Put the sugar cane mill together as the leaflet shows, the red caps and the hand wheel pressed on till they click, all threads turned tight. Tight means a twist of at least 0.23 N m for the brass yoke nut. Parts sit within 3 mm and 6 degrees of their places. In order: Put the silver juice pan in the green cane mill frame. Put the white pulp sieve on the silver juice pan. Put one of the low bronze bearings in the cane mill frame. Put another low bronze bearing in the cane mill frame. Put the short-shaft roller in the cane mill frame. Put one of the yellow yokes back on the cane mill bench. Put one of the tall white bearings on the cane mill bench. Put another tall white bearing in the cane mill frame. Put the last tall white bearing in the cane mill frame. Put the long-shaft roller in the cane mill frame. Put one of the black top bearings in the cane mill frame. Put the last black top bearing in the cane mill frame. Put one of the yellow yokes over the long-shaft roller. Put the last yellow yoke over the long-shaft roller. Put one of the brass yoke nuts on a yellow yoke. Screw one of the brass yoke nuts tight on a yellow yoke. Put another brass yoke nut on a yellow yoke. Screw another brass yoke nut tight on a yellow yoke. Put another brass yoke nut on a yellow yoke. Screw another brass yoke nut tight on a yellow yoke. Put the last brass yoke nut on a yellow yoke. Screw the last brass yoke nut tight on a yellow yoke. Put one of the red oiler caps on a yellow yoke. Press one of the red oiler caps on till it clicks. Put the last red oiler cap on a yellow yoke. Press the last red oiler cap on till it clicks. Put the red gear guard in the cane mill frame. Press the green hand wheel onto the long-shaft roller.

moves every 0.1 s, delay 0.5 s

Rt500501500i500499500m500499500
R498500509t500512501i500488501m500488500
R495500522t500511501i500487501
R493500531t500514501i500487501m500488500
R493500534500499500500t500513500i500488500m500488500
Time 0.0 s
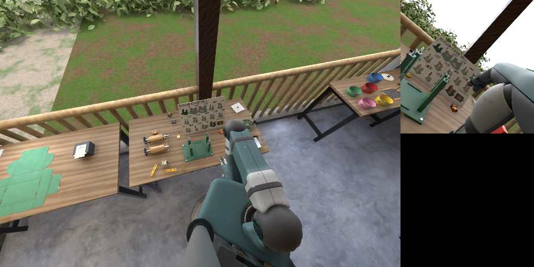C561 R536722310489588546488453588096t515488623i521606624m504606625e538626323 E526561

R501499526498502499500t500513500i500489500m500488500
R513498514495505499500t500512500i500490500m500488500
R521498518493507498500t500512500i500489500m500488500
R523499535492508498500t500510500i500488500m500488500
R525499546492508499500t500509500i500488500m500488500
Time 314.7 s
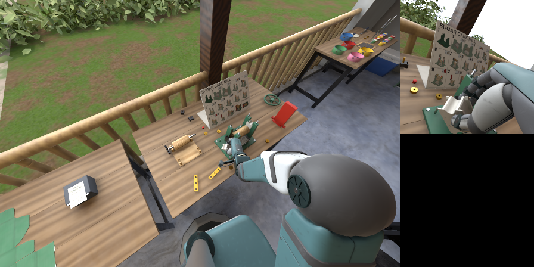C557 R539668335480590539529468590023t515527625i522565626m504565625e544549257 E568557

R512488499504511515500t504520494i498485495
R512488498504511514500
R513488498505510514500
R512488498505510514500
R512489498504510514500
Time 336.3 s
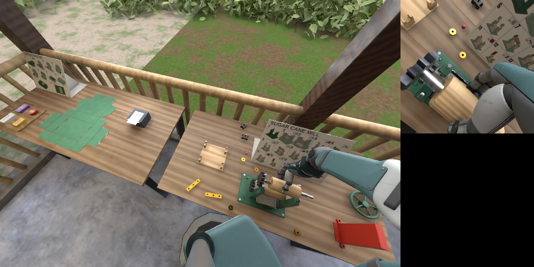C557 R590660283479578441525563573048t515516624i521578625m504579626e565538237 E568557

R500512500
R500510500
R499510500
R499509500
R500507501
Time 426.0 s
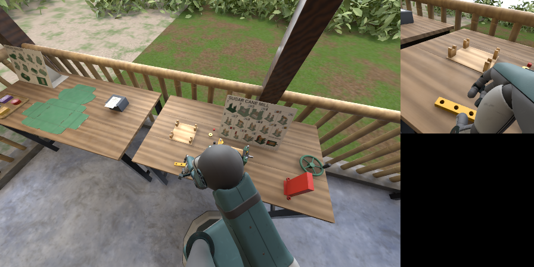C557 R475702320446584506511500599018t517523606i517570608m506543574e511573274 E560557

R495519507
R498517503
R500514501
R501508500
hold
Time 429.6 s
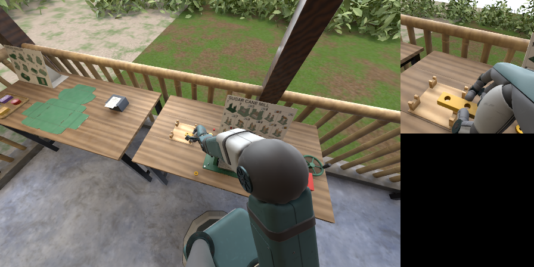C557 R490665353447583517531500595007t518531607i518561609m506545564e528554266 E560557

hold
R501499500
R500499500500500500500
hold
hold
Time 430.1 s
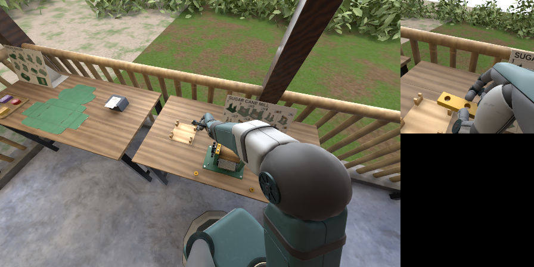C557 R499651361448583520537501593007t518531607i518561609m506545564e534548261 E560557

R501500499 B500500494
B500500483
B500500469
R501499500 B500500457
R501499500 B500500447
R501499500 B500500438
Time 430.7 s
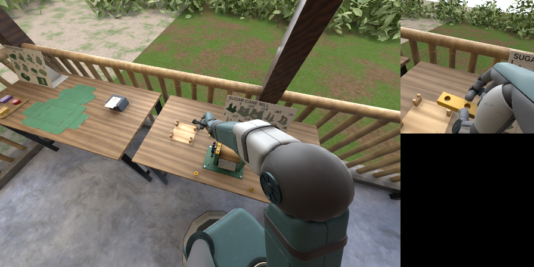C557 R499651361448583520538500593007t518531607i518561609m506545564e534548261 E560557

B500500431
R501500500 B500500426
R501500500 B500500424
B500500423
B500500424
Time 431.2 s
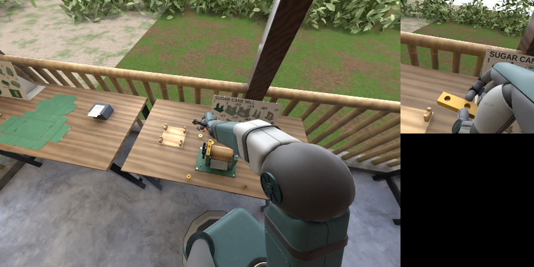C557 R500651361449583521538500593007t518531607i518561609m506545564e534548261 E560557

B500500427
B500500433
B500500440
B500500449
R500499499 B500500460
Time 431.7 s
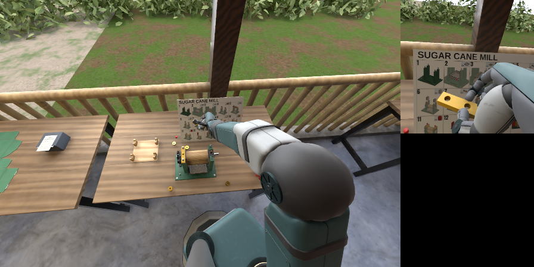C557 R500651361449583521538500593007t518531607i518561609m506545564e534548261 E560557

B499500472
R499499500 B499500485
hold
B495500499
B489500499
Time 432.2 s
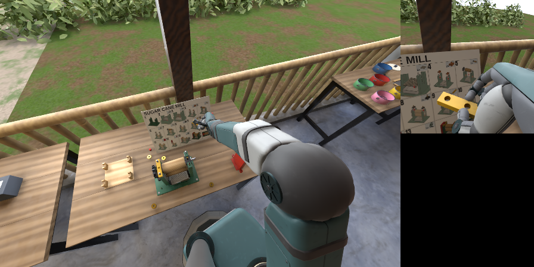C557 R500651361449583521538500593007t518531607i518561609m506545564e534548261 E560557

R499499498 B481500497
B475500495
B469500493
B464500491
B458500491
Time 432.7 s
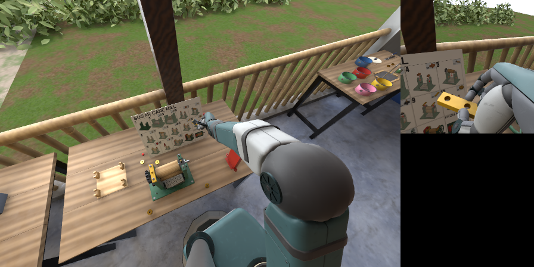C557 R499651361448583520538501593007t518531607i518561609m506545564e534548261 E560557

B453500490
B448501489
B443501488
B439501489
B436501490
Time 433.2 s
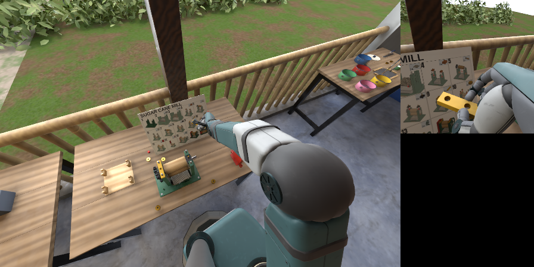C557 R499651361448583520538501593007t518531607i518561609m506545564e534548261 E560557

B433501488
B430501488
B429501487
B427501487
B426501487
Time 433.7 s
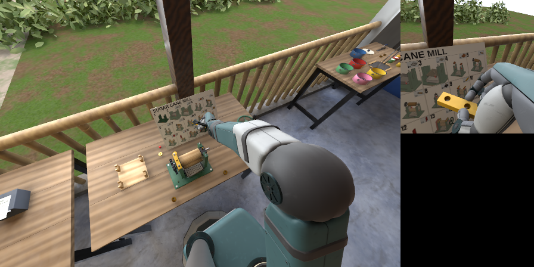C557 R499651361448583520538501593007t518531607i518561609m506545564e534548261 E560557

B426501487
B427501486
B428501487
B429501487
B431501487
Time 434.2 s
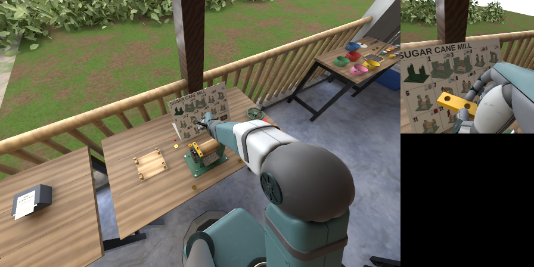C557 R499651361448583520538500593007t518531607i518561609m506545564e531548259 E560557

B434501488
B438501489
B441500490
B445500491
B450500490
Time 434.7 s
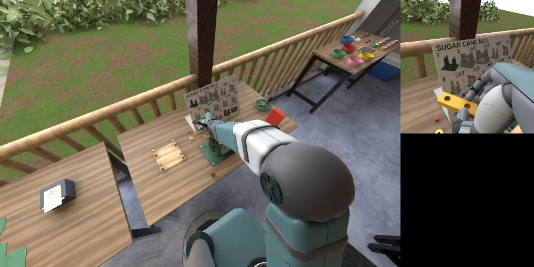C557 R499651361448583520538500593007t518531607i518561609m506545564e534548261 E560557

B455501490
B460500492
B465500494
B472500495
B478500495
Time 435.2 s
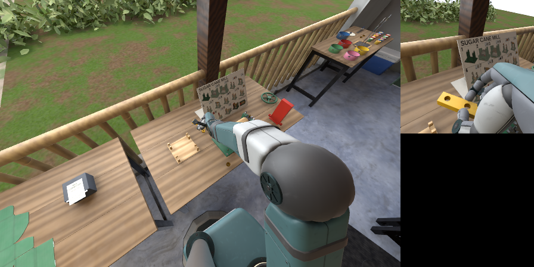C557 R500651361449583521538500593007t518531607i518561609m506545564e535548261 E560557

B484500497
B491500498
hold
hold
hold
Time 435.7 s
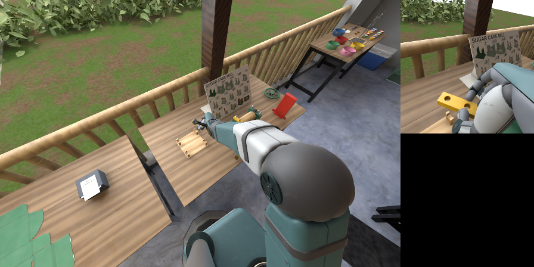C557 R500651361449583521538500593007t518531607i518561609m506545564e535548261 E560557

hold
R509500508500502500500
R520502518500504500500
R531504526500506500500
R538504531500508500500
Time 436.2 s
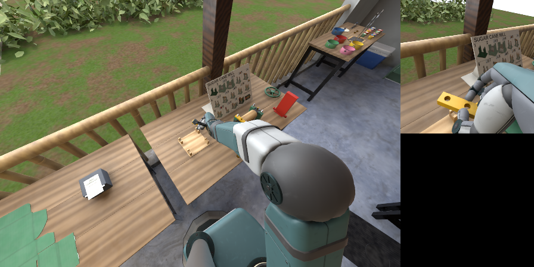C557 R499651361448583520538500593007t518531607i518561609m506545564e534548261 E560557

R543505532500508500500
R546505531500508500500
R548504530500508500500
R549504528500508500500
R550504526500508500500
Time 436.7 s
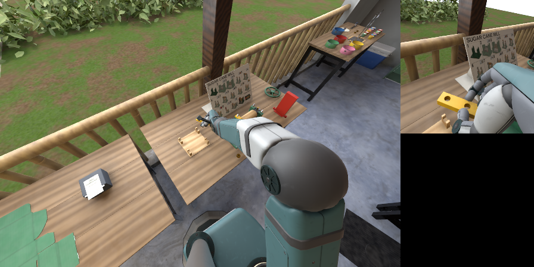C557 R505652366449583522541501591007t518531607i518561609m506545564e536550265 E560557

R551504525501508500500
R552504523501508500500
R553504521500508500500
R553504519500508500500
R554504517500507500500
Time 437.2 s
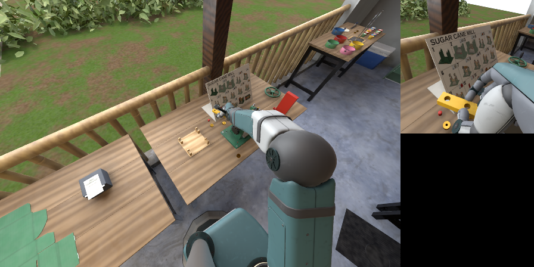C557 R531655385454583530556501583007t518531607i518561609m506545564e545558274 E560557

R554504515500507499500
R554504514501507500500
R553504512501507500500
R551503510500507500500
R540502507500505500500
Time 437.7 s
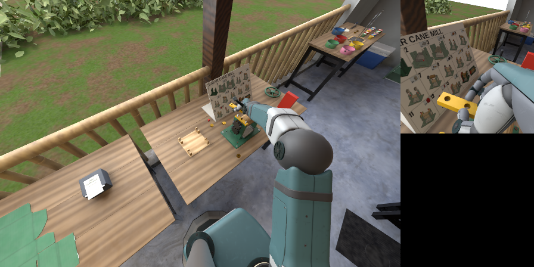C557 R558657397458583536567502574007t518531607i518561609m506545564e555568281 E560557

R528501504501504500500
R515500501
R506500499
hold
Rt501508495i501491495m500501499
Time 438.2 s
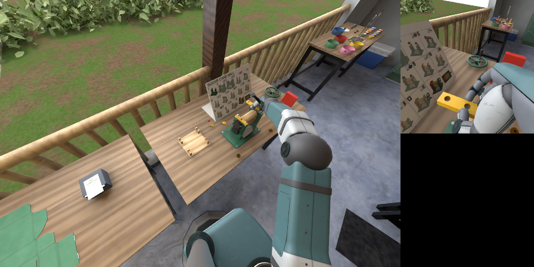C557 R585660405464584541576502564007t518531607i518561609m506545564e566579285 E560557

hold
hold
hold
hold
hold
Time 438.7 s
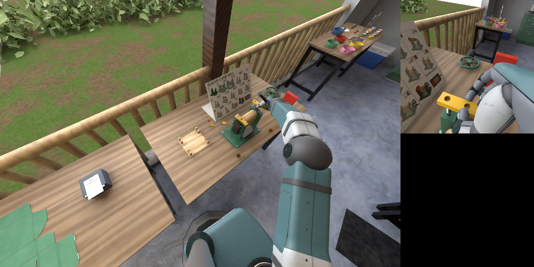C557 R593660406465583543579501562007t518531607i518561609m506545564e569583285 E560557

R500500499
R500503499
R501505499500499499500
R501505499
R500505499
R500505499
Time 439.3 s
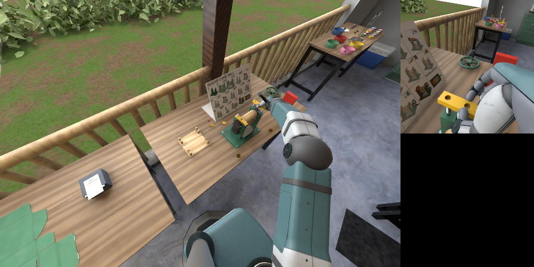C557 R593660406465583543579501562007t519531607i518561609m506546563e569583285 E560557

R500505499
R500505499499499499500
R500506499
R500506500
R500507499
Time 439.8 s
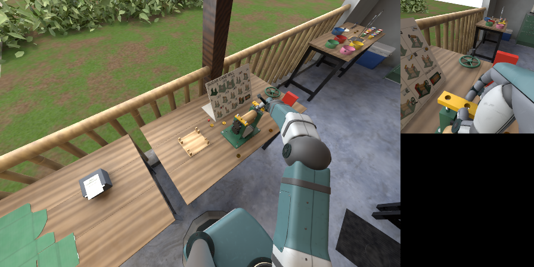C557 R593663406466584543578500562007t519531607i518561609m506546563e569584286 E560557

R500509499
R500498500
R501496499
hold
hold
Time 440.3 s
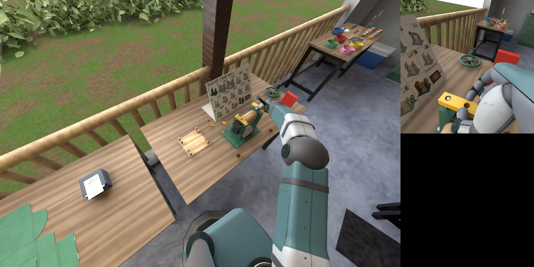C557 R593665406466584542578500563007t519531607i518561608m506546563e569585286 E560557

R500499499t498507496
hold
R500500499
R500502499
R500503499
R500504499
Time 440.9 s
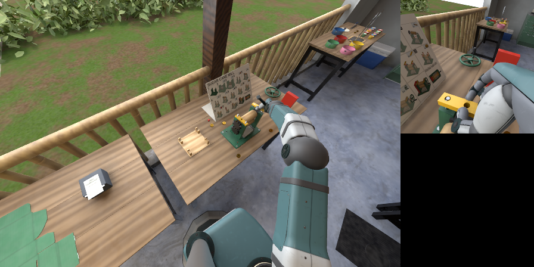C557 R593665406466585541578500563007t519531606i518562609m506546563e569585286 E560557

R500505499
R500505499
R500505499
R500506499
hold
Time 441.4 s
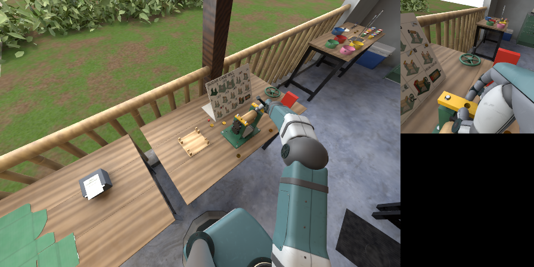C557 R593666406466584542578500563007t519531606i518562609m506546563e569586286 E560557

R500502499
hold
hold
Rt499505498i501493497
Rt500501499i501498499
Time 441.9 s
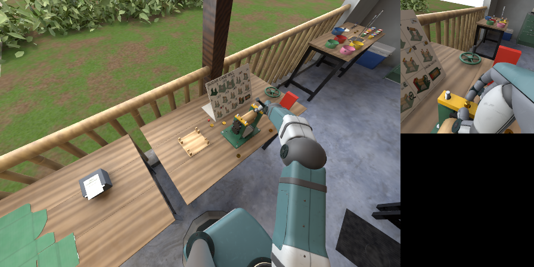C557 R593669406466584542578500563007t518531606i518562609m506546563e569587287 E560557

Rt500498500i500502500
Rt500496500i500504500
Rt500493501i499508500m500500501
Rt499496500i499506499m500498504
Rt499498500i499503499m500498509
Ri500500499m500499507
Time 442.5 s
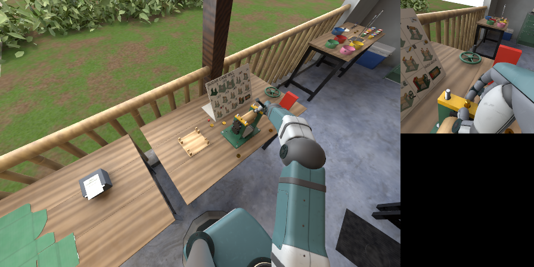C557 R593670406466585541578500563007t518531607i518562609m506546563e570588287 E560557

R500497500m500498509
R500487500m500500506
R500477500m500500504
R499475500m500501500
R500480500
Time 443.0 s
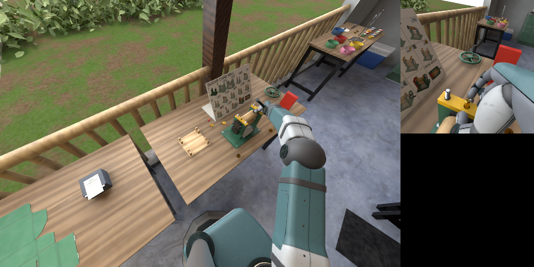C557 R593670406466585541578500563016t518525607i517569608m506544565e570588287 E560557

R500489500
hold
hold
hold
hold
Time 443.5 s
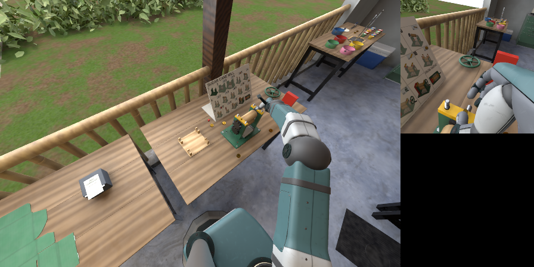C557 R593662406466584542578500563015t517525607i517569608m506543575e569583286 E560557

hold
R499500500
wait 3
Rt500499502i499502503
Rt501492510i498510512
Rt501479517i498525517
Rt500469515i499532512
Rt500471507i501522504
Rt498483500i501512498
Rt497492498
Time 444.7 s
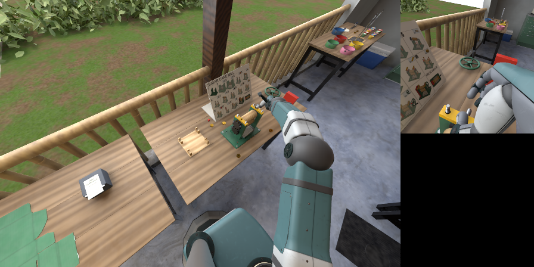C557 R593659406466584542578500563016t517525607i517569609m506543575e569582285 E560557

hold
hold
R495498490499497498500t500501500i500499500
R489496478497494495500t500511501i500489500
R483492466495491492500t500513501
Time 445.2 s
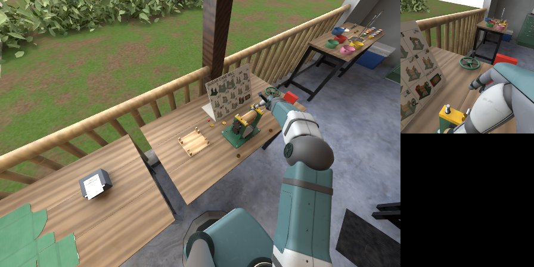C557 R593659406466584542578500563066t518491624i515601625m506543575e569582285 E560557

R479492458494488491500t500514501
R477494453493487490500t500513500i500492499
R477496452493486490500t500512500i500488500
R478504452493486490500t500512500i500487500
R478513454493486490500t500511500i500489500
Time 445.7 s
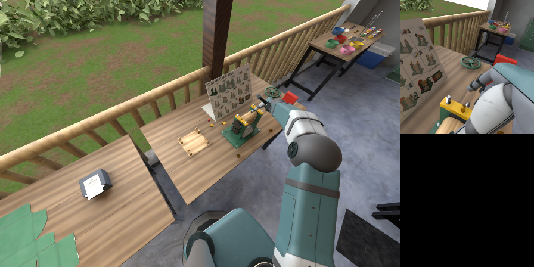C557 R590659399468587537574498567059t515494624i515594627m506543575e568576283 E560557

R480523458494487491500t500509500i500495500
R482531461494488492500t500502500i500497500
R484536463495489493500t500502500
R486539466495490494500t500500499i500498500
R486540467495490494500t500506499i500492499m500500498
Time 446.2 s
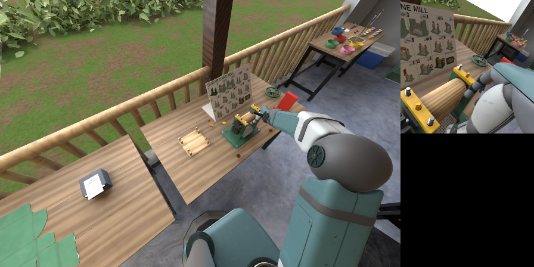C557 R579658374478595521555494584032t515513625i516578625m506543575e563557271 E560557

R486540467496489494500t500503500i500497500m500500499
R487538467496490494500t500509499i500492499m500500498
R489536469496491494500t500498501i500504501m500500501
R492528476497492495500
R494519484498495497500
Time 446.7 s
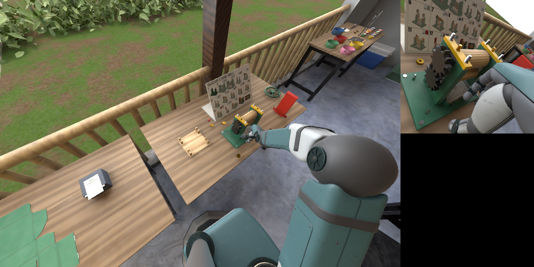C557 R572674355488599509537496593024t515519624i516574625m506543575e560554269 E560557

R496509492499498499500t500498500
R498503497
hold
hold
R500507504500499500500
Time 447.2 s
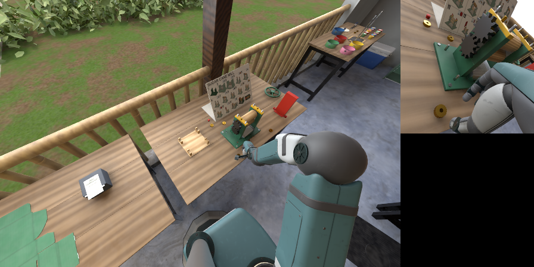C557 R566694337499600501519499598021t515521625i516572626m506543574e559560274 E560557

R499515509
R497521513500499500500
R497524513500499500500
R498523510
R499520507
